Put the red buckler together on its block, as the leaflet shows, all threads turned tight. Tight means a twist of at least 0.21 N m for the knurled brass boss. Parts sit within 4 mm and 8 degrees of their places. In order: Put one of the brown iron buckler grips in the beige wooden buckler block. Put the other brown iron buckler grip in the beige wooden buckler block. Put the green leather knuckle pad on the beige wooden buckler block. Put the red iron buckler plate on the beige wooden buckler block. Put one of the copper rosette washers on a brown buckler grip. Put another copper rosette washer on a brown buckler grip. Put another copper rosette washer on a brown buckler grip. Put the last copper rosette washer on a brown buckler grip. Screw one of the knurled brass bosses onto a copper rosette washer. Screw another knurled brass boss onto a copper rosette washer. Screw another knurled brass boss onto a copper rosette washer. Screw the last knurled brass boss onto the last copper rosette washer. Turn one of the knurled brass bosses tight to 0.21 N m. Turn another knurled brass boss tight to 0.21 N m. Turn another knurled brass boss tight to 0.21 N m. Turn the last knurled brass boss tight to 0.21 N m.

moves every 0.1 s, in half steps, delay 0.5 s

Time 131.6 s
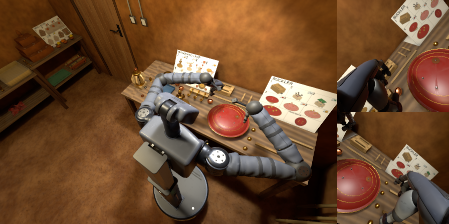C553 R599713398500600500560500580060t515495624i515598626m506544575r490540566l479539559e618689308 L560721457501600500419501441029t516484607i516423608m506457574r490460566l478461560e464689468

L404500551500480500500
L401500552499480502500
L401500552499480502500
L402500550502478501500e417496470
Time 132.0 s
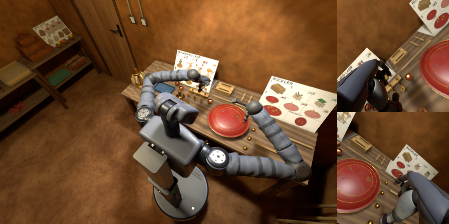C553 R599713398500600500560500580060t515495624i515598626m506544575r490540566l479539559e618689309 L539719468501600500430500429029t516484607i516423608m506457574r490460566l478461560e444688470

L403500548502478501500e418492467
L405498549499480502500
L404500551499480502500
L404504551500478500500
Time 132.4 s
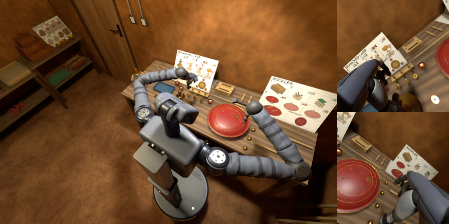C553 R599713398500600500560500580060t515495624i515598626m506544575r490540566l479539559e618689309 L518719479501600500442500419029t516484607i516423608m506457574r490460566l478461560e424689467

L405518549500478500500
L411532545500478500500
L423556539500478500500
L436576534500478500500
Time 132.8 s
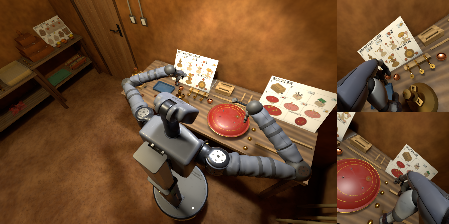C553 R599713398500600500560500580060t515495624i515598626m506544575r490540566l479539559e618689309 L499719488501600500454501411029t516484607i516423608m506457574r490460566l478461560e406689460

L441586532502480501500
L442586531502480501500
L440586530500478500500
L440586530500478500500
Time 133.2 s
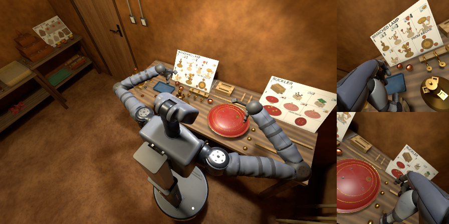C553 R599712398500600500560500580060t515495624i515598626m506544575r490540566l479539559e618689309 L476723500501600500470500405029t516484607i516423608m506457574r490460566l478461560e393689451

L442586531500480500500
L442586531500480500500
L441586528502478501500
L443584529502478501500
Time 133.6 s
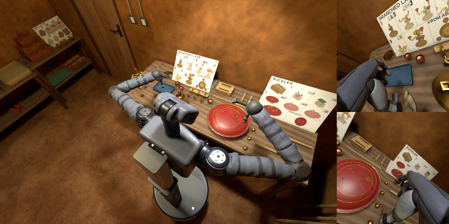C553 R599713398500600500560500580060t515495624i515598626m506544575r490540566l479539559e618689309 L463740507500600500485500401029t516484607i516423608m506457574r490460566l478461560e387690445

L448576527500482500500
L454566523500484500500
L463552518502488501500
L474538512502490501500
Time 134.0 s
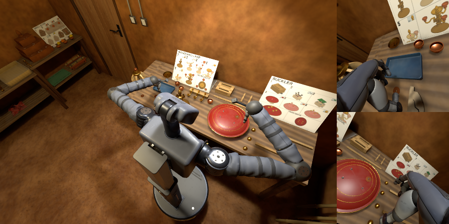C553 R599713398500600500560500580060t515495624i515598626m506544575r490540566l479539559e618689309 L450759514501600500501500400029t516484607i516423608m506457574r490460566l478461560e385691444

L486520507
hold
hold
hold
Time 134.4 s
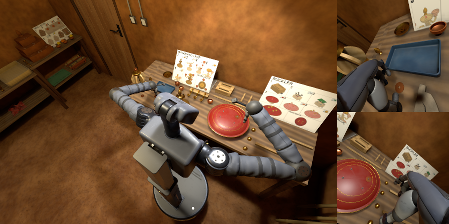C553 R599713398500600500560500580060t515495624i515598626m506544575r490540566l479539559e618689309 L438776520500600500515500401029t516484607i516423608m506457574r490460566l478461560e387694445

hold
hold
L502498501
hold
